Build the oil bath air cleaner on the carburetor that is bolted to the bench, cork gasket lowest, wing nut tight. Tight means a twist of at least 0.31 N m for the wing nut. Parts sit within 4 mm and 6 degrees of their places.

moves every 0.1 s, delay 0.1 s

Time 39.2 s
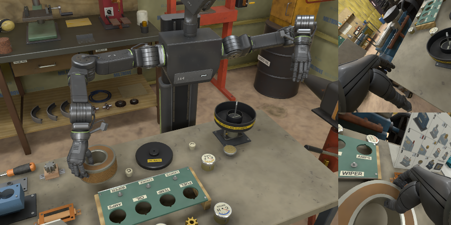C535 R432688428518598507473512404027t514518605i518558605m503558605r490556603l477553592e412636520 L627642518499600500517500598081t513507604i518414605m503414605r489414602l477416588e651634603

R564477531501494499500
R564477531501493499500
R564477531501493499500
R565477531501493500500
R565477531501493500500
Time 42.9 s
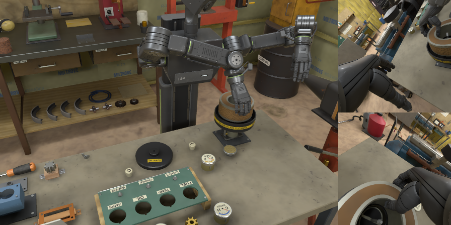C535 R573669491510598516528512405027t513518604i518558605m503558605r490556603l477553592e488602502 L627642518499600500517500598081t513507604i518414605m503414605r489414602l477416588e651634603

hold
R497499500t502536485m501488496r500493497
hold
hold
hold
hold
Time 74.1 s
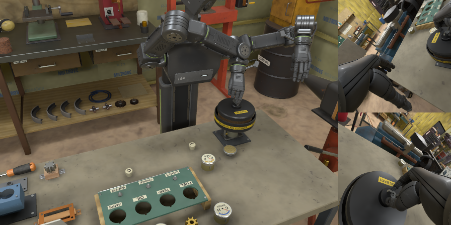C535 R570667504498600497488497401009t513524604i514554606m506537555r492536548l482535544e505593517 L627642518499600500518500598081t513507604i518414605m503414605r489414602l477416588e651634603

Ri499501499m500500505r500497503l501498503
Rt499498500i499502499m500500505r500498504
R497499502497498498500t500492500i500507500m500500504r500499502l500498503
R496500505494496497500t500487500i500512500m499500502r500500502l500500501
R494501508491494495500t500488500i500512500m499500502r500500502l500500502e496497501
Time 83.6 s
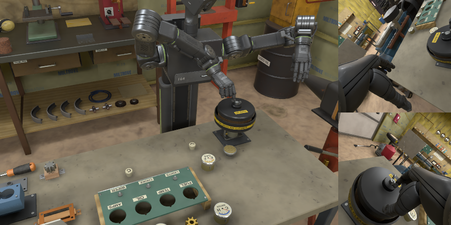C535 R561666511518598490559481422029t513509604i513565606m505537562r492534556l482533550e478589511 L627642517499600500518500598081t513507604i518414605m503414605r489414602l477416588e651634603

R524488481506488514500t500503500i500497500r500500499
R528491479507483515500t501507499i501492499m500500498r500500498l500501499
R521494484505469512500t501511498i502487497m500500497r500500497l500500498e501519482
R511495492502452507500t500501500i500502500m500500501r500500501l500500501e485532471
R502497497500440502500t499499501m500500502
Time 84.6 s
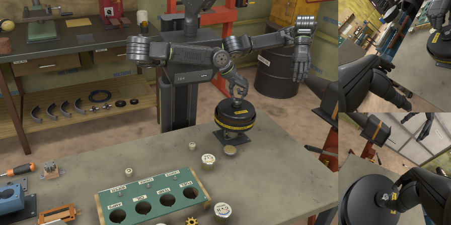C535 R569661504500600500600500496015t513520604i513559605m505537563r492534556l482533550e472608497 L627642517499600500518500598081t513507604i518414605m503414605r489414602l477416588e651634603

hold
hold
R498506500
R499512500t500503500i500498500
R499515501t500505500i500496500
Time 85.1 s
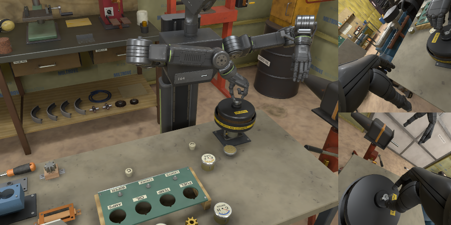C535 R569661504501600499600499500015t513520604i513559605m505537563r492534556l482533550e472609496 L627642518499600500517500598081t513507604i518414605m503414605r489414602l477416588e651634603

R499514501500502500500
R499509501500516500500t500503500i500496500e505483509
R498505501500532500500t501506499i501494499m500500499r500500499l500500499e511464521
R499501501500544500500t500501500i500499500m500500499
R499500502500550499500t501507498i501493498
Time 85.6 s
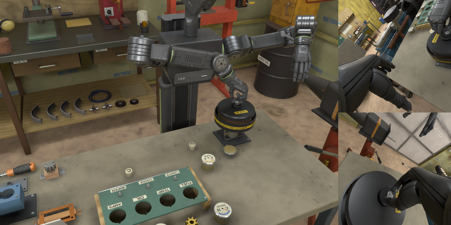C535 R569666504500600500599500486007t513526604i513554605m505536562r492534556l482533550e473606498 L627642517499600500517500598081t513507604i518414605m503414605r489414602l477416588e651634603

R499499501500553499500t503516495i502484495m500500498r500500498l500500498
R499499500500554499500t505522492i503479491m500500497r500500497l501500498
R499499500500554499500t507519493i503480492e540474532
R498499500499554499500t506515495i502484494m500500497r500500498l501501498
R498499500499554500500t507511497i501487496r499500498l500500498e544488526
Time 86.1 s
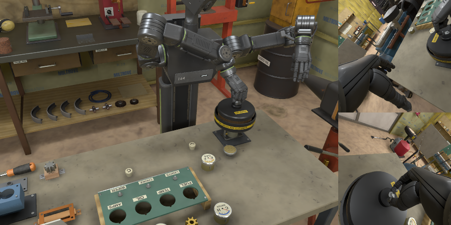C535 R570667504500600501567501426003t506529603i514552605m505537559r492534553l483533548e485592510 L627642518499600500517500598081t513507604i518414605m503414605r489414602l477416588e651634603

R498499501499555500500t506505499i499490496m500500497r499500498l500500498e541505510
R497499501500555500500t507501500i499493497r500500498l500500498e539517499
R496499501500555500500t507499501i499496498m500500497r500500498e540511509
R496499502500554500500t508497502i499498499m500501498r500501498l500501499e544499529
R496499503499551500500t508496502i498499500m500501500r500501500e544490543
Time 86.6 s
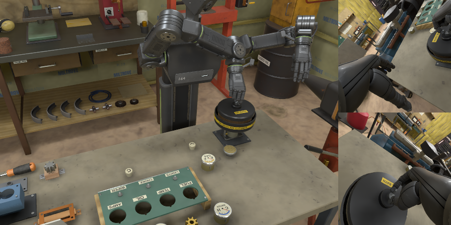C535 R570666503501600501500501400000t505533602i515551605m505537555r492533550l482533545e500592515 L627642517499600500517500598081t513507604i518414605m503414605r489414602l477416588e651634602

R497499504499537500500i498500500m500500502l500500501e534492537
R497499504499522500500t509494502i498501500m500499503r500501502l500500502e521496523
Rm500499503r500500502e511499511
Rt510493503i497502500m500500503r500500502l500500502
Rt510493503r500500502
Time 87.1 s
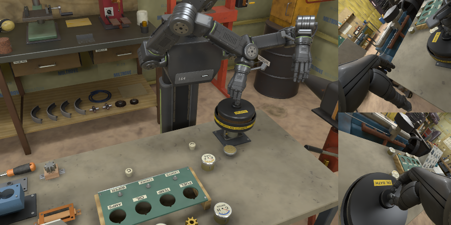C535 R570666503501600500456500410000t503534601i516551605m505536557r492535551l482534546e511589526 L627642517499600500517500598081t513507604i518414605m503414605r489414602l477416588e651634603

Rm500500502r500500502l501499502
R496499504500498500500t510492503
R496499504500483500500e487504483
R496499504500465501500i498503500m500500501r500500501e472512463
R497499504500451500500t509490503i498504500l500500501e460518451
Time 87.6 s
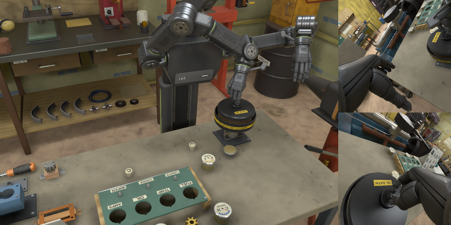C535 R570666503501600499459500409000t503533601i515551605m505536560r492534553l483533548e510589526 L628642517499600500517500598081t513507604i518414605m503414605r489414602l477416588e651634603

R497499503500447500500t508487503i498506500m500500502r500500501e458510464
R498497502499459499500t506485503i499508501r500500501l500500501e469500483
R499494502t504485502i498508500r500500501l500500501e482492500
R500485503500489500500t504488501i498506500e489487510
R498475502t501496501i499502500e489485512
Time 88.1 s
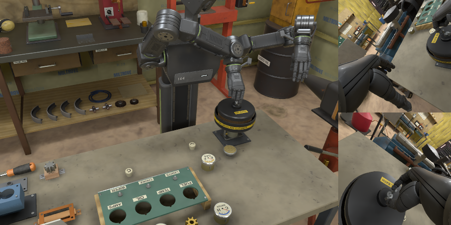C535 R569666504501600499515499401015t512521604i514559606m505536562r492534555l482533550e497591515 L627642518499600500518500598081t513507604i518414605m503414605r489414602l477416588e651634603

R487466505t500500501
R473462509t499502500i500499500
R458465514e456475520
R449470518e450476523
R452478518e453481521
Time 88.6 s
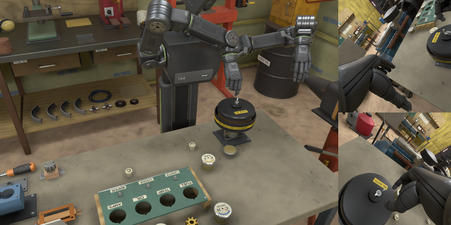C535 R563654506501600500518500402018t513518605i513561605m505536562r492534555l482533550e487583520 L627642518499600500518500598081t513507604i518414605m503414605r489414602l477416588e651634603

R461484515
R475491509
hold
R494498502
hold
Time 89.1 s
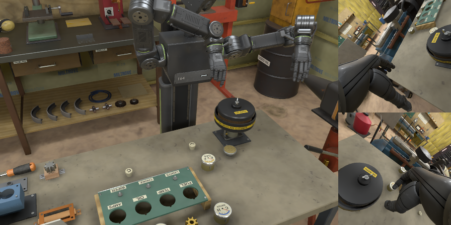C535 R550648511501600500518500402018t513518604i513561605m505536562r492534555l482533550e473578526 L627642518499600500518500598081t513507604i518414605m503414605r489414602l477416588e651634603

hold
hold
hold
hold
hold
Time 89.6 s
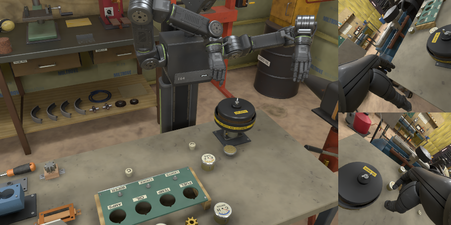C535 R549647511501600500518500402018t513518604i513561605m505536562r492534555l482533550e473578526 L627642518499600500517500598081t513507604i518414605m503414605r489414602l477416588e651634603

hold
hold
hold
hold
hold
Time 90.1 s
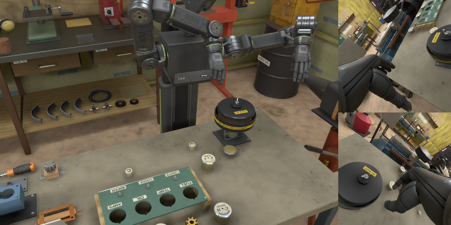C535 R549647511500600500518500402018t513518604i513561605m505536562r492534555l482533550e473578526 L627642518499600500517500598081t513507604i518414605m503414605r489414602l477416588e651634603

done
